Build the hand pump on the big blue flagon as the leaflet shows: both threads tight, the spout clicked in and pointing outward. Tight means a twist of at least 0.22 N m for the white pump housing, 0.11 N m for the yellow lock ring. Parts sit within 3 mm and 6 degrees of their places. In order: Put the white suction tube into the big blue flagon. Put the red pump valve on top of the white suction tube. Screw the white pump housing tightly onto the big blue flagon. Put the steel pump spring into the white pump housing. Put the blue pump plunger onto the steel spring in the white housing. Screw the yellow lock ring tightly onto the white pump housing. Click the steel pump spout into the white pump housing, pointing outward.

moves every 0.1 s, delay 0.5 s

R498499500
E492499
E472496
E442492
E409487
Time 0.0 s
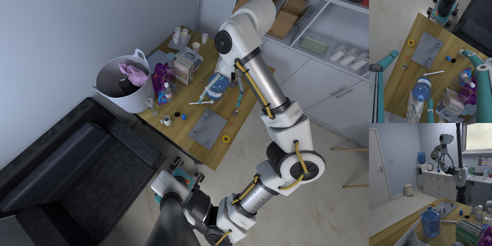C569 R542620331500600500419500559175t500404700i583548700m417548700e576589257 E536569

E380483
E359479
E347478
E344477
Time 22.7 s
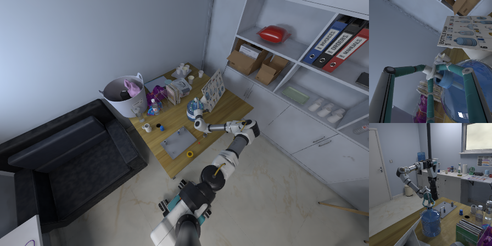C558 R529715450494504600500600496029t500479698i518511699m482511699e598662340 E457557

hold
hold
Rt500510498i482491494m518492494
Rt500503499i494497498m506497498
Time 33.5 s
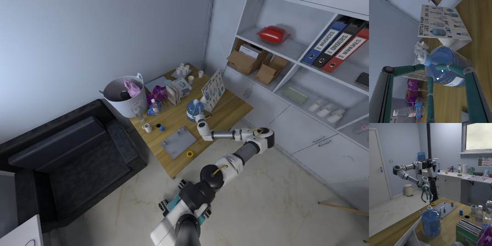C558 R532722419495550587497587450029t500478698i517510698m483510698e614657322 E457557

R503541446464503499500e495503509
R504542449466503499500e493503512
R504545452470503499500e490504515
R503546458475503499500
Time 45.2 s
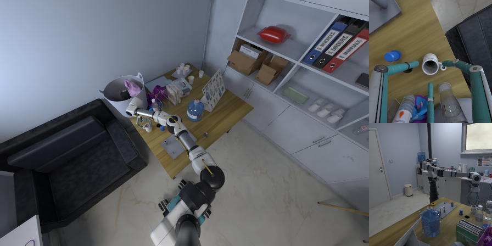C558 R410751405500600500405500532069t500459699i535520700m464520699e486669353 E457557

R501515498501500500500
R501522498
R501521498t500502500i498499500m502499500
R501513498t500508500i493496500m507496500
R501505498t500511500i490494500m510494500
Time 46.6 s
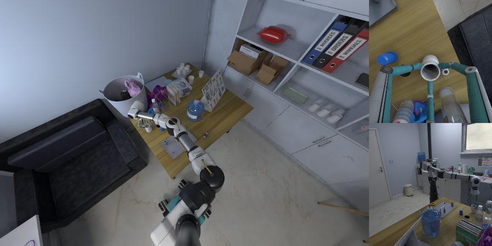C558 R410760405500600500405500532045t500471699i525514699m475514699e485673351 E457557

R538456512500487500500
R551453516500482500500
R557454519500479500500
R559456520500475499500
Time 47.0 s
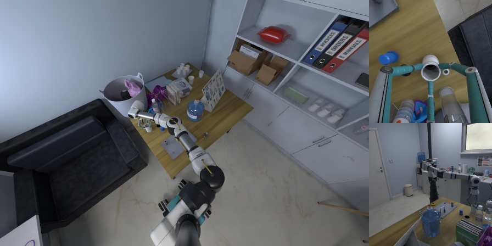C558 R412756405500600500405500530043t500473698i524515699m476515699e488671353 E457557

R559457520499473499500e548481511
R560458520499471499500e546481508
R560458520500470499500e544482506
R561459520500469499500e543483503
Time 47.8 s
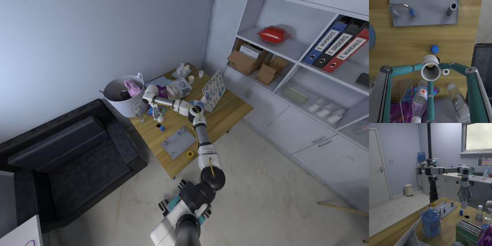C558 R445728418500600501402500480043t500473698i524515699m476515699e520659365 E457557

R562463521500468500500e528488496
R563464521500468499500
R563465521500469499500
R563465522500471499500
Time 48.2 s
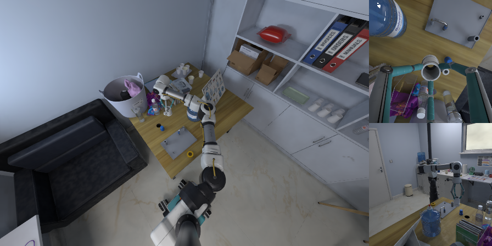C558 R470713427500600501420500440043t500473698i524515699m476515699e539651366 E457557

R564467522500473499500
R564468522501475499500
R564471521501478499500
R560478519501482499500
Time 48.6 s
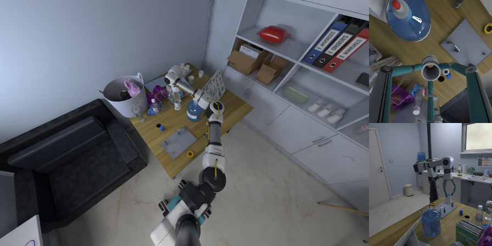C558 R492701436499600500449500414043t500473698i524515699m476515699e549647364 E457557

R551487516500486499500
R534500510500490499500e492494500
R518508504
R507508500
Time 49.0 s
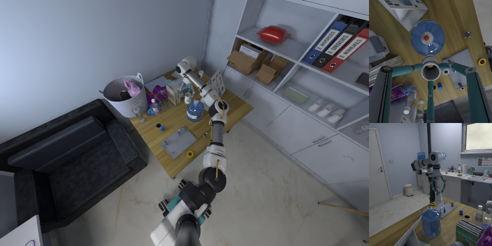C558 R515690445499600500478500402043t500473698i524515699m476515699e552643363 E457557

hold
R500500497501500500500
hold
hold
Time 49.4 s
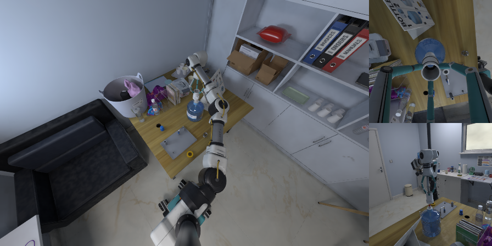C558 R529689450500600500492500400043t500473698i524515699m476515699e552641363 E457557

hold
R498505497
R498511498t500523494i467478486
R499516498
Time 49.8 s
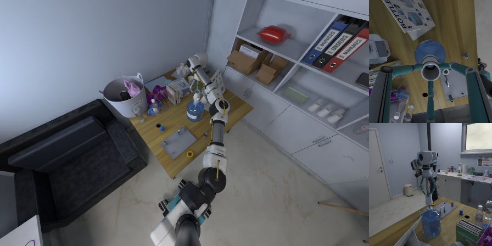C558 R529690450500600500492500400043t500473698i524515699m476515699e553642363 E457557

R500517498
R500517497
R500516497
R500516497
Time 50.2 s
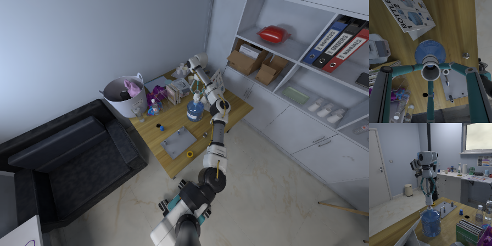C558 R529692450500600500492500400043t500473698i524515699m476515699e554643363 E457557

R499515497
R499510497
hold
Ri466481486m531481487
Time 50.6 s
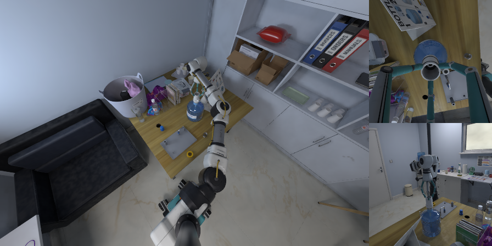C558 R529698451500600500492500400043t500472698i525514699m476514699e555645363 E457557

hold
hold
R500500497500523500500
R501500497500546501500
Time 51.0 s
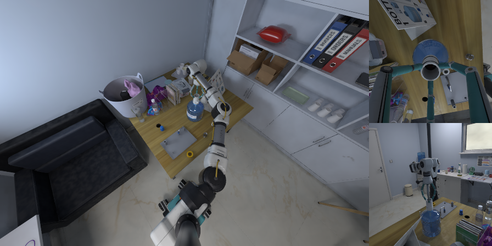C558 R529703451500600501492501400043t500472698i525513699m476514698e556648363 E457557

R501501496500562501500
R501501496500566501500
R501500496499567500500e497499501
R501500496499567500500e496497501
R501500496499567500500t500525492i468481487e497498501
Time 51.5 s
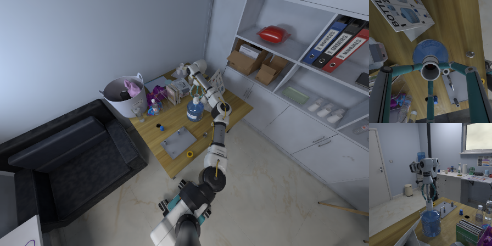C558 R529703451500600501469501405043t500472698i525513699m476514698e557648363 E457557

R501500495500568501500e498501501
R501500495500568501500e498503501
R501500494500568500500e498502502
R500500494499567500500
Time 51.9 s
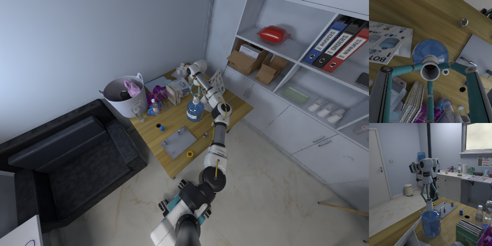C558 R529703450500600501410500456043t500472698i524514698m475513698e557648362 E457557

R500500494499567501500
R500499494499567501500i470477487m534481487
R500499494499568500500
R499499495499568500500e494500501
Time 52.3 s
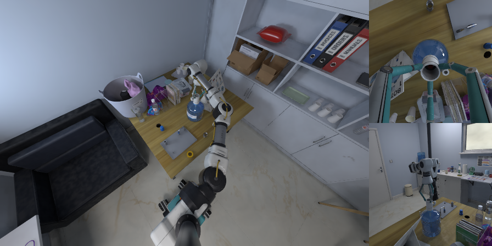C558 R529703450500600501407499537043t500473698i523515698m475514698e558648362 E457557

R498499495500567500500t500521494m533478487e496498501
R498499495500567500500
R498499495499567501500
R498499495499568501500
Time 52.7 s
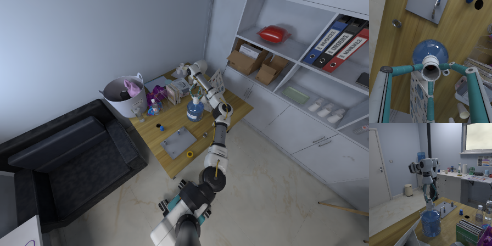C558 R529703449499600501463499593043t500474697i524516699m475516698e558649362 E457557

R498499495499567501500i467479487m531478487
R498499496500567500500
R498499496500567500500i465480486m529477487e492500503
R498499496500568501500e491499502
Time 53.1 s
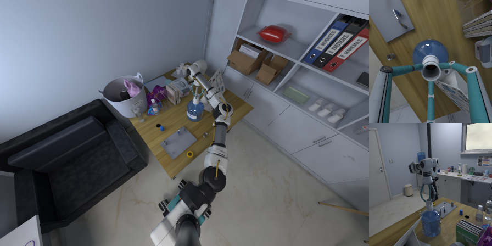C558 R529703449500600501543499590043t500474697i525515699m476516698e558648361 E457557

R498499497500567501500e492500502
R498499497500567501500t500523494i464481486m529478488
R499499497500563500500t500517496i472486491m522483492
R499498497499545500500t500506499i490495498m507495498
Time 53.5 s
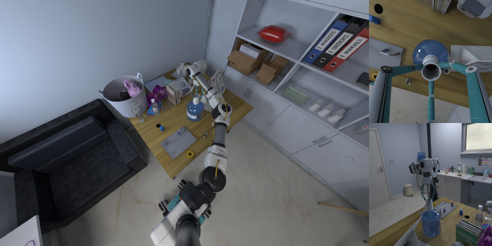C558 R528703449500600501595499530043t500473698i526514699m478516698e557649362 E457557

Rt500500499i501500500m500501500
Rt500499499i501501500m499501500
R499499497500498500500t500499500i501502500m498501500
R499499496501478500500t500499500i500502500m498501500
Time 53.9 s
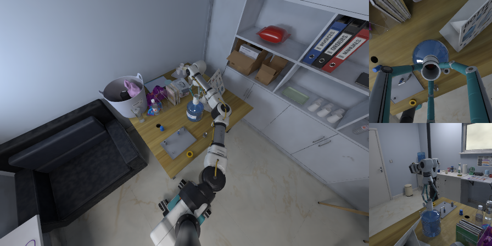C558 R528704450500600501587500451043t500473698i526514699m477515698e556650362 E457557

R499498496501456500500t500497500i502502500m497502500e499498501
R500498496500441500500e498496500
R500498497500436500500i502500500
R500498497500434500500i501500500m499500500
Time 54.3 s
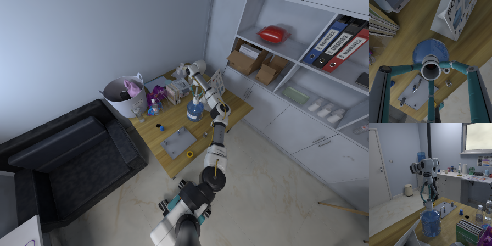C558 R528704450500600500576500435048t500470698i529515699m476516698e556650363 E457557

R500498496500433500500t500499501m498500501
R501498496500433500500t500498501i500501500m497500501
R501499496500434500500t500498501m497500501
R501499497500434500500t500498501m498500500e497497501
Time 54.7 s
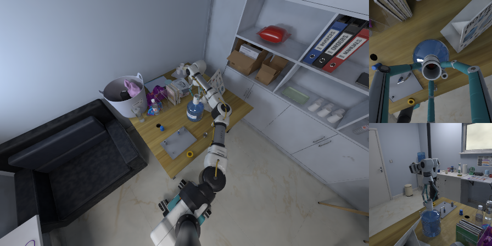C558 R528703450500600500600500492054t500467698i531517699m473518698e557649362 E457557

R501499497500434499500
R501498497500434499500m499500500
R501498497500434500500
R501499498500433500500
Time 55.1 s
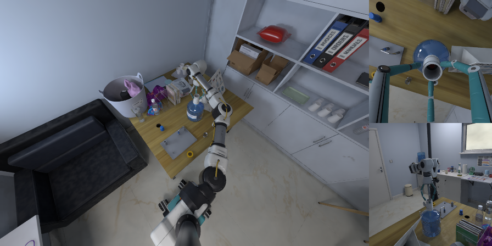C558 R529703449500600500574500568057t500465699i531518699m470518699e558649362 E457557

R501499498500433500500
R501499498500433500500e495497501
R500498498500434500500
R500497498501434500500
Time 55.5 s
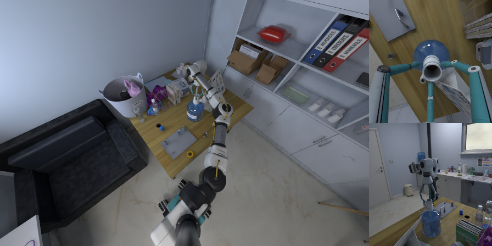C558 R529703449500600500501500600059t500464700i531518699m469518699e559649362 E457557

R500498498501434499500
R501499499501434499500
R500499499500434499500
R500499498500433499500
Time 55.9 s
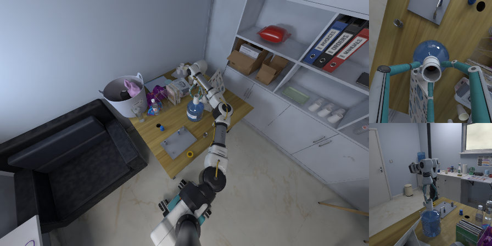C558 R529703449500600500435499576059t500464700i531518699m469518699e559649362 E457557

R499498498500433499500e492497503
R499498498500433500500
R499497498500434500500
R498498498500434500500
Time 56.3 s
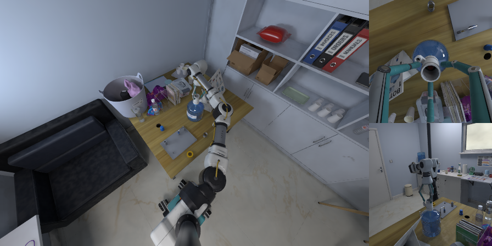C558 R529703450500600501400500495059t500464700i531518699m469518699e558649362 E457557

R499499498501434500500
R499499498501434500500
R500499497501437499500t500503500i498499500m502499500
R499498497500456499500t500508500i493496500m507496500e494496502
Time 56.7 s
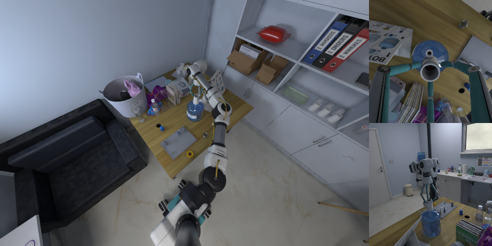C558 R529703450500600500429500430059t500464700i531518699m469518699e557648362 E457557

R499498497500478500500t500502500i497499500m503498500
Rt500511498i486492497m514492497
Rt500520494i474485492m525486492
Rt500528491i466480487m532482487
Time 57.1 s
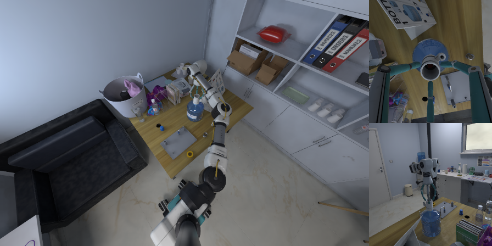C558 R529704450499600500502500400059t500464700i531518699m469518699e557649362 E457557

hold
Rt500525492
R500498497500503500500i467480487
R500498497500522500500
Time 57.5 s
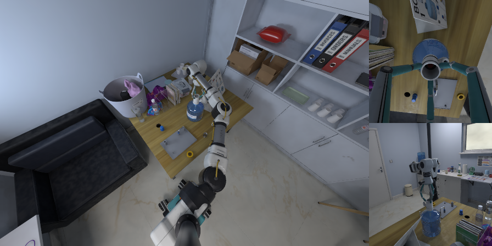C558 R528704450500600500530500405044t500471699i526515699m476513699e557648362 E457557

R501498497500544500500
R501498497500560500500
R502498496500565500500e496501502
R502498496500566500500e496500501
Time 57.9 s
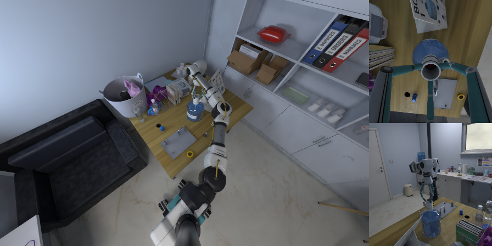C558 R528704450500600500529500404043t500472698i525515699m477513698e556648362 E457557

R502498495500566500500e496500501
R502498495500567500500e496501501
R502498495500567500500e497501501
R502498494500567500500e496502501
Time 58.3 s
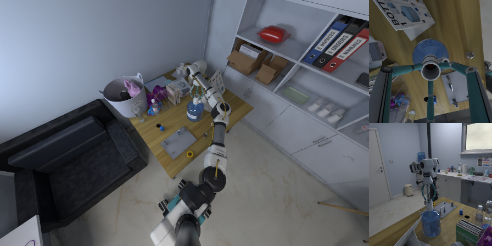C558 R529704450500600500468500405043t500472698i525514699m477514698e556648362 E457557

R502498494500566500500e496501502
R501498494499566500500i469480487m534483487e494501503
R500498493499566500500e494501502
R500498493499567500500e494502501
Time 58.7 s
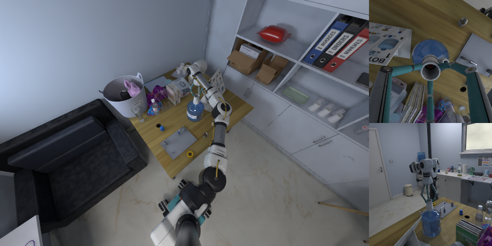C558 R529704450500600500409500458043t500472698i524515699m476513698e557648362 E457557

R499498493499567500500e495501502
R499498493499566500500t500522494i469478487m533483488
R498498494499566500500
R498498494499566500500
